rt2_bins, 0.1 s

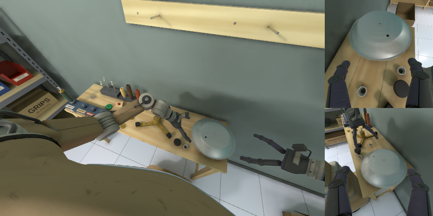R 361 -281 207, 36 75 -55, 89 -46 -5, 126, tips 0 -74 146, 0 74 147. L 409 -17 104, 17 -68 -71, -97 -25 0, 126, tips 0 74 146, 0 -74 146. Base. Head 21 53. Camera 86 24 681, 56 22 -80, 35 -94 0

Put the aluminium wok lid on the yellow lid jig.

0 126 128 110 119 131 120 0 128 128 128 128 128 128 128 124 127 128 127 126 0 128 128 128 128 128 128 128 128 128 128 128
